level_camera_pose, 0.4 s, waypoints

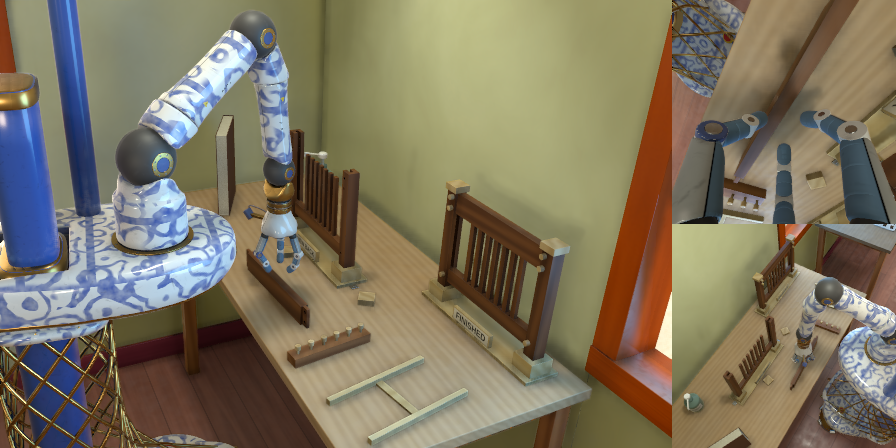R -107 855 1519, 0 100 1, 86 -1 51, 44, tips 0 -30 147, 26 15 147, -26 15 147. Base. Camera 1635, 2 44 90, 100 -4 0
R473714630500600501586499551044t500500500i500500500m500500500 B500500500

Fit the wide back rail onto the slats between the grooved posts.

R473716629500600501586499551044t500501500
